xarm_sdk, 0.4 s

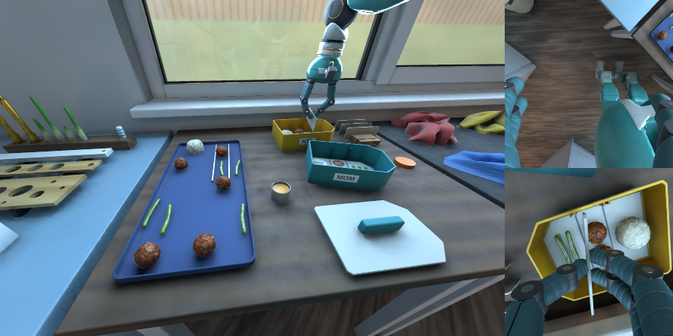R 400 -571 102, 5 4 -100, 78 62 6, 0, tips 0 -8 145, 12 7 146, -12 7 146. L 298 239 424, 0 0 -100, 0 -100 0, 126, tips 0 75 145, 12 -74 147, -12 -74 147. Base. Head -46 36. Camera 169 -63 268, 57 -58 -58, -72 -70 0
right.set_servo_cartesian([399.7, -570.7, 101.8, 176.4, -0.4, 128.8])
right.set_gripper_position(0)
right.move_thumb(0.0, -7.8, 144.7)
right.move_index(11.5, 6.7, 146.2)
right.move_middle(-11.5, 7.1, 146.0)
left.set_servo_cartesian([298.2, 239.0, 424.3, -179.9, -0.1, 0.0])
left.set_gripper_position(850)
left.move_thumb(0.0, 75.1, 145.4)
left.move_index(11.5, -74.1, 146.5)
left.move_middle(-11.5, -74.1, 146.5)
base.move(0.0, 0.0, 0.0)
head.move(-45.8, 35.6)

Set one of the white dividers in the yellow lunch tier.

right.set_servo_cartesian([398.7, -571.7, 95.3, 176.4, -0.4, 139.6])
right.move_thumb(0.0, 7.7, 136.7)
right.move_index(11.5, -5.5, 141.0)
right.move_middle(-11.5, -4.9, 140.7)
base.move(-0.3, 0.0, 0.0)
